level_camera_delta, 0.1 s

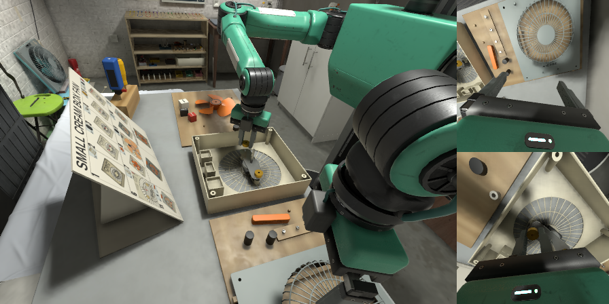R 93 430 533, 0 100 1, 92 0 -39, 24. L 148 287 122, 1 100 -1, -14 -1 -99, 110. Base. Camera 1302, 5 66 75, 100 -8 0

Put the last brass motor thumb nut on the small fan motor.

R501508499499497500476 L500500501500500500500 B500500500
